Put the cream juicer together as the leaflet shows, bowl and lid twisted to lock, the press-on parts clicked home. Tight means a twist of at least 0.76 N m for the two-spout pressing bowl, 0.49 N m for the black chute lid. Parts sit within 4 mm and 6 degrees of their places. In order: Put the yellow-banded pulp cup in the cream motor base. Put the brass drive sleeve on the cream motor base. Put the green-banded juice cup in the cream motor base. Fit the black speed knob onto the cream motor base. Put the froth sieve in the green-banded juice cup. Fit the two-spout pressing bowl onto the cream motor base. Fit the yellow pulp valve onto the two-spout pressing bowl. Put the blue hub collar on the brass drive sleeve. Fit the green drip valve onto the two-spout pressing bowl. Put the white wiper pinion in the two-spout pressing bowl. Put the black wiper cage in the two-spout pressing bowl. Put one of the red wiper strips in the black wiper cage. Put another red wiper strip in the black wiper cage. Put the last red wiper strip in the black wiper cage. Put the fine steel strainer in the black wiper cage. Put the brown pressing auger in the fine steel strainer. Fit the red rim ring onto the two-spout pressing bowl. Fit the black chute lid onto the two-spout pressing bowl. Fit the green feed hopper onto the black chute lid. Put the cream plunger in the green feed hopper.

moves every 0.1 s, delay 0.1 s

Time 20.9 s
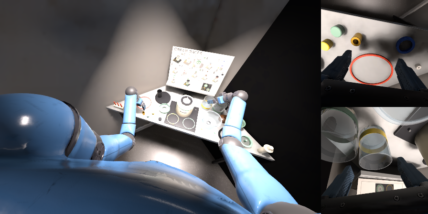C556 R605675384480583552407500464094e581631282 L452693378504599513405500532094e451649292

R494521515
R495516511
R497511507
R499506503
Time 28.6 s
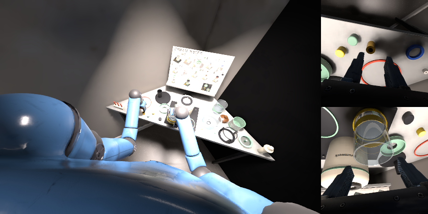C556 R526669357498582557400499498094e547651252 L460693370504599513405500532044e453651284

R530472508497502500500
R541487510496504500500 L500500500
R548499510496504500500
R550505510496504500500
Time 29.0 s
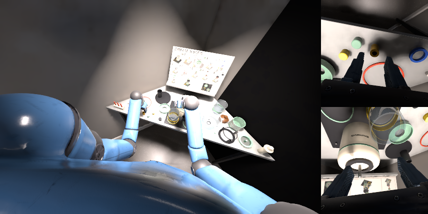C556 R539657360501584554400500501094e549648260 L462694369504599513405500532044e454651283

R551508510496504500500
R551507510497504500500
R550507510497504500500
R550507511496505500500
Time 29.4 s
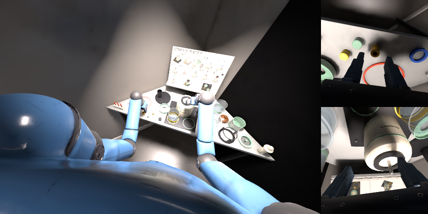C556 R561660365503587549400500507094e556646266 L462694369504599513405500532044e453652283

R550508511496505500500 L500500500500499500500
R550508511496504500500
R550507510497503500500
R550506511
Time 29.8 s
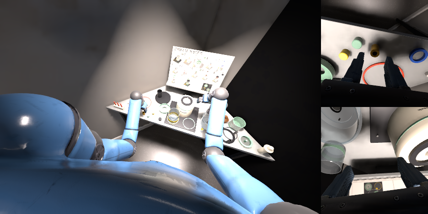C556 R584663370506590543401500513094e565641273 L462694369504599513405500531044e454651283

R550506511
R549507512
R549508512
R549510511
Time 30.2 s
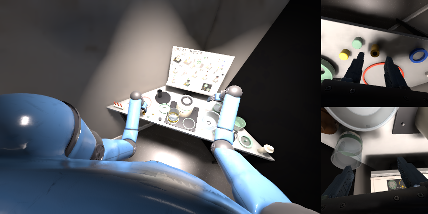C556 R606667375506591542401500515094e575635279 L462694369504599513405500531044e454652283

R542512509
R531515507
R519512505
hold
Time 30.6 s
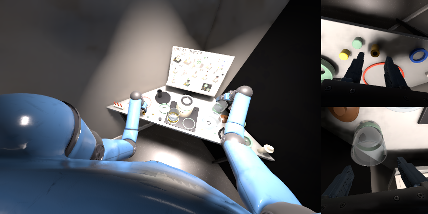C556 R625673379506591542401500515094e584627284 L462694369504599513405500531044e453651283

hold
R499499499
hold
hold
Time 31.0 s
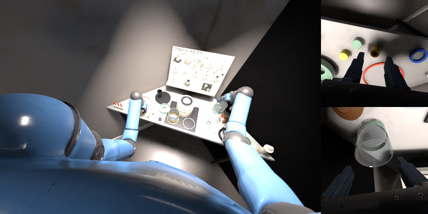C556 R627674380506591542401500515094e585626285 L462694369504599513405500531044e454652283

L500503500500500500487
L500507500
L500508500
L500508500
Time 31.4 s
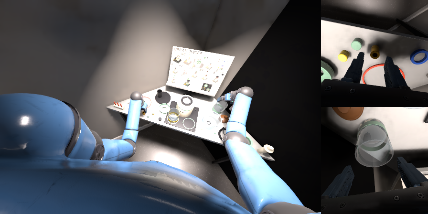C556 R627674380507591542401500515094e585627285 L462696369504599513405500531044e453652283

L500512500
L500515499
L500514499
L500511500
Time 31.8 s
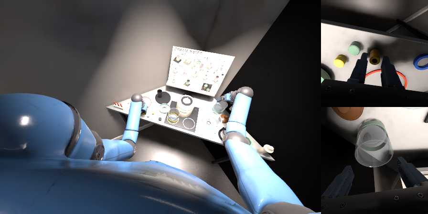C556 R627674380507591542401500515094e585627285 L462701369504599513405500531031e453652282

hold
L499501500
hold
hold
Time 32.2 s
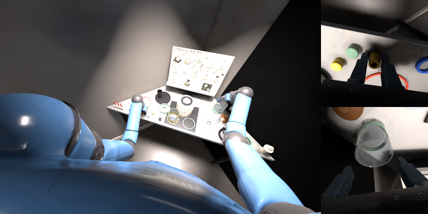C556 R627674380507591542401500515094e585627285 L462704369504599513405500531031e453652282

L500499500500500500469
hold
hold
hold
L501497500
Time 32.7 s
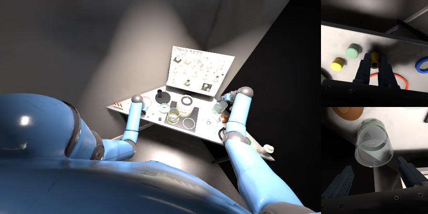C556 R627674380507591542401500515094e585627285 L462704369504599513405500531020e453652282

L502484500
L505468500
L513460501
L522458502
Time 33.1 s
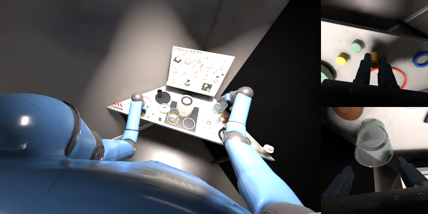C556 R627674380507591542401500515094e585627285 L463696369504599513405500531020e454652282

L531462503
L538468503
L543473503
L545477504
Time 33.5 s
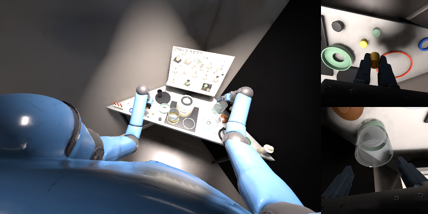C556 R627674380507591542401500515094e585627285 L476680370504599513405500531020e458650289

L546479504501501499500
L546478504503501498500
L545477504504500497500
L544476505505500497500
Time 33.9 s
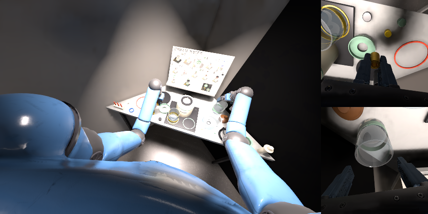C556 R626674380507591542401500515094e585627285 L496670372505599515405500532020e466646296

L544475505505500497500
L544474505504500497500
L544472504503500497500
L543471504503500496500
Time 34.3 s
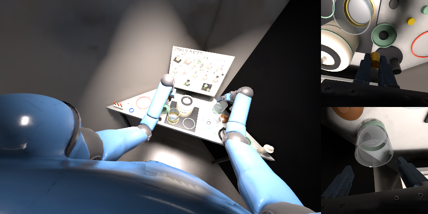C556 R627674380507591542401500515094e585627285 L516659375509597522405501532020e476641302

L542471504503500496500
L541472504502500497500
L539475504
L537482503498500501500
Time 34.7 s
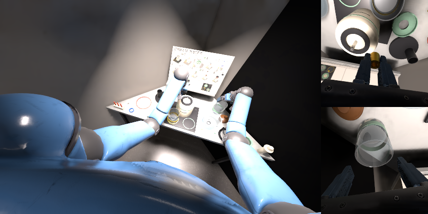C556 R627674380507591542401500515094e585627285 L535646377513596526405505532020e487633308

L530498500494500504500
L521515499491500507500
L512528499492501506500
L505531499495501503500
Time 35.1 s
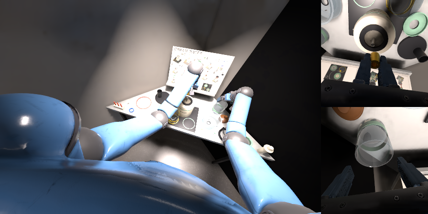C556 R626674380507591542401500515094e585627285 L548646377507598517405501531020e497623313

L501521499498500501500
hold
hold
hold
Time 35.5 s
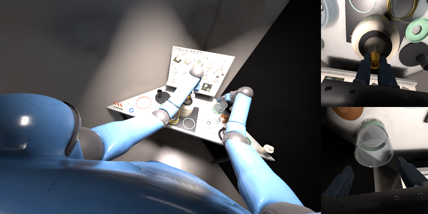C556 R627674380507591542401500515094e585627285 L550655377504599513405500532020e498622313

hold
hold
hold
L500500501
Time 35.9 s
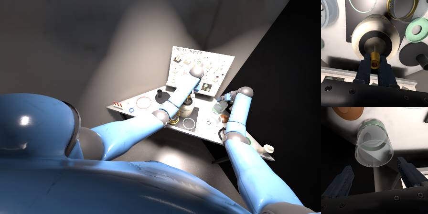C556 R626674380506591542401500515094e585627285 L550654377504599513405500532020e497623313

L500501501
L500503500
L500505499
L500506499
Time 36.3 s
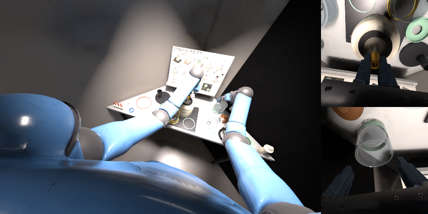C556 R626674380507591542401500515094e585627285 L550656377504599513405500532020e497622313

L499505500
L499505500
L500505500
L500505499
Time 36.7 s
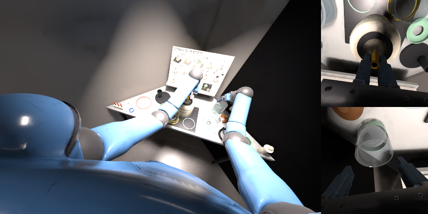C556 R626674380507591542401500515094e585627285 L550658377504599513405500532020e497623312

L500504499
L500504500
L500505500
L500505500
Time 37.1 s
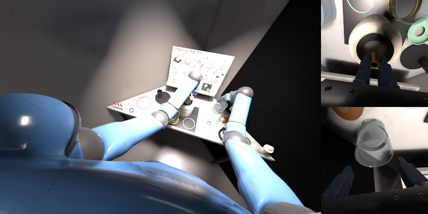C556 R626674380507591542401500515094e585627285 L550661377504599513405500532020e497624312

L500505500
L500505500
L500505499
L500505500
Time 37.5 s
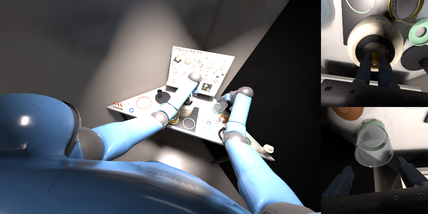C556 R627674380507591542401500515094e585627285 L550663377504599513405500532020e496624312

L499505500
L499505500
L500505499
L500504499
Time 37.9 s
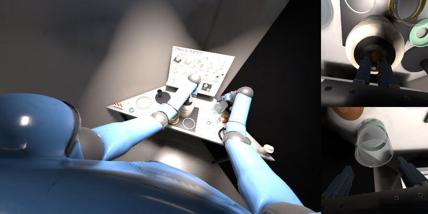C556 R626674380507591542401500515094e585627285 L550666377504599513405500532020e496625311

hold
hold
R500501501
R499507501
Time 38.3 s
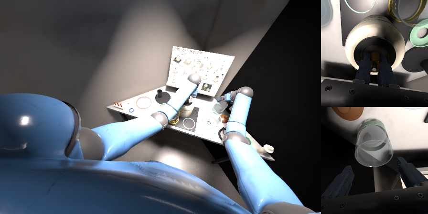C556 R627674380507591542401500515094e585627285 L550666377504599513405500532020e496625311

R498514500
R499520500
R500521500
R500518500
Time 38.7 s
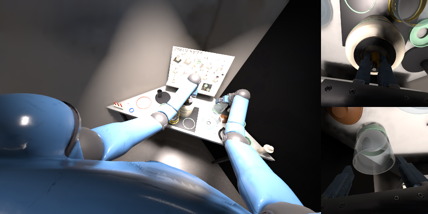C556 R626681380506591542401500515094e585627285 L550666377504599513405500532020e496625311

R500514500
R500507500
hold
hold
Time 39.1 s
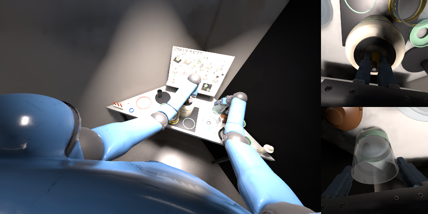C556 R626686380507591542401500515094e585627285 L550666377504599513405500532020e496625311

L500500500
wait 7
R499500500500500500487 L500500500500500500524
hold
hold
hold
hold
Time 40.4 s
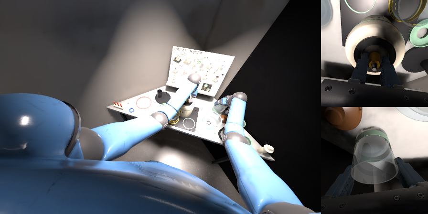C556 R626686380507591542401500515086e585627285 L550666377504599513405500532037e496625311

hold
R500496499 L500495500
R500482499 L499480499
R499466499 L497465499501500499500
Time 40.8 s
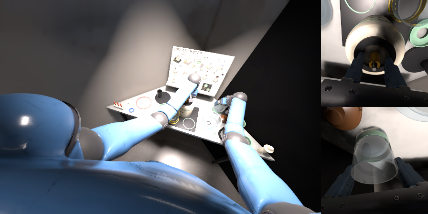C556 R626685380506591542401500515086e585627285 L550665377504599513405500532044e496625311

R495456496 L493455499503500498500
R490453492 L489454499505500496500
R484455486 L482466499508500494500
R478461480 L475484499509500494500
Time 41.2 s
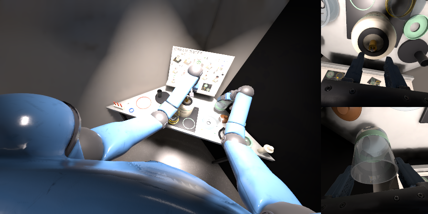C556 R624668378507591542401500515086e583628284 L547647377508598517405502532044e496624312

R470474473 L465505497506503498500
R465485469 L459520495503506501500
R462493468 L455527495503507502500
R461497468 L454527496504507501500
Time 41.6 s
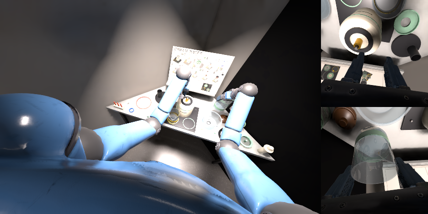C556 R612655367507590542401501515086e577636277 L533648376513596526407503537044e485635306

R459499469 L454526498506506499500
R457499472 L454525499507505498500
R455499477 L454525500506504498500
R453500481 L453524502504503498500
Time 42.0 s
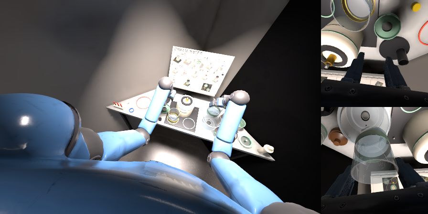C556 R594654353507590542401501515086e568645266 L513659375517593533411500545044e470646295

R451502488 L452522503
R451506493 L451521504
R453515496 L451520505
R459525497 L451520506
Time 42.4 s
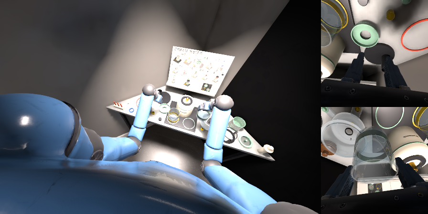C556 R573655347507591542401501515086e559648259 L491670376520591536412500548044e459650286

R469535497 L451521506
R479542498 L452523506
R489542499 L455526506
R495535499 L459530505
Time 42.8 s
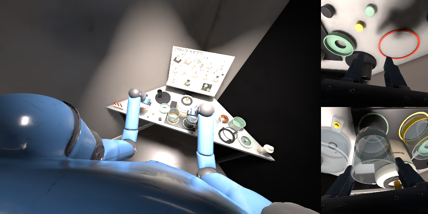C556 R559670346507591542401501515086e555651250 L469679379520591535412501548044e453652282

R498520499 L469533503
L480531502
L491518501
L497505500
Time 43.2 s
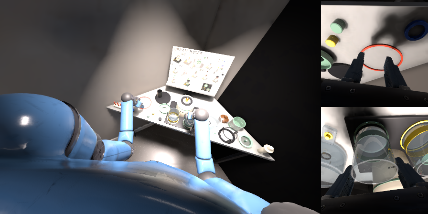C556 R557680346507591542401500515086e554652246 L455693380520591535412501548044e450652280

R501499500
hold
hold
hold
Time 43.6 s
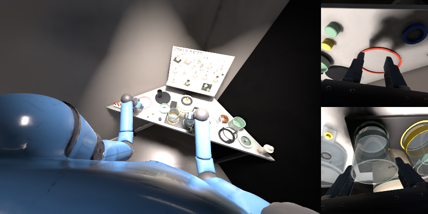C556 R557680346506591542401500515086e554652246 L454695380520591536412500548044e450652280

L500499500
R500500500
R500502500
R500504500
R500505499
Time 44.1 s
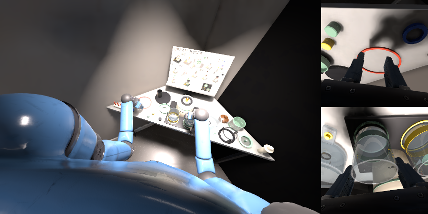C556 R557680346506591542401500515086e554652246 L454695380520591536412500548044e450652280

R500505499
R500505499
R500503499
R500501500
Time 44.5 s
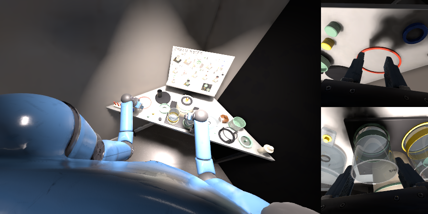C556 R557683346506591542401500515086e554652245 L454694380520591536412500548044e450652280

hold
hold
R500501500500500500510
hold
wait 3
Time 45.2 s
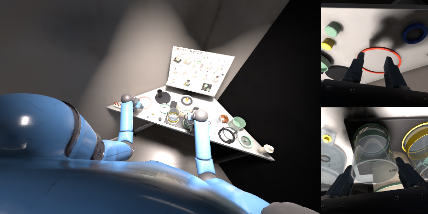C556 R557683346506591542401500515094e554652245 L454695380520591536412500548044e450652280

hold
R500495500
R500483500
R498469500
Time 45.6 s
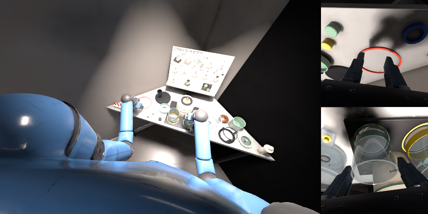C556 R557682346506591542401500515094e554652245 L454694380520591536412500548044e450652280

R494459501499501500500
R485456503499502501500
R470463505498503501500
R458475506497505500500
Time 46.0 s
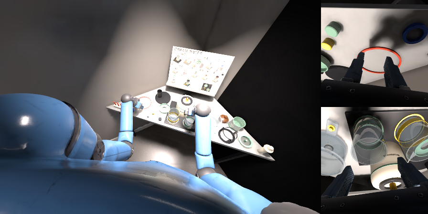C556 R554666347506591541401500516094e553651252 L454694380520591536412500548044e450652280

R451487507496505500500
R447496508496505501500
R446500508497505501500
R447499508497505501500
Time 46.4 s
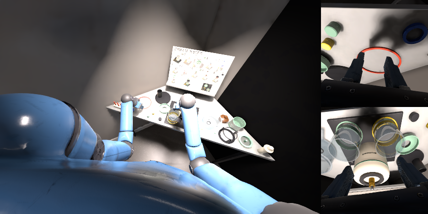C556 R533659350509593536403500524094e545646263 L454695380519591536412500548044e450652280

R448494508497505501500
R450489508498504502500
R459485507499502501500
R469491506
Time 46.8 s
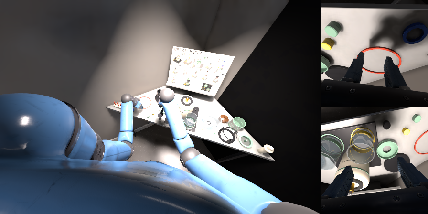C556 R510657353511594531405500531094e533640272 L454694380519591536412500548044e450652280

R479511504500500501500
R488531502
R493545501
R495552501
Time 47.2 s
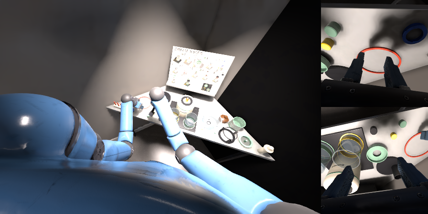C556 R500661355511595530405500532094e529638273 L455695380520591536412500548044e450652280

R497554500
R498553500
R500550500
R500540500
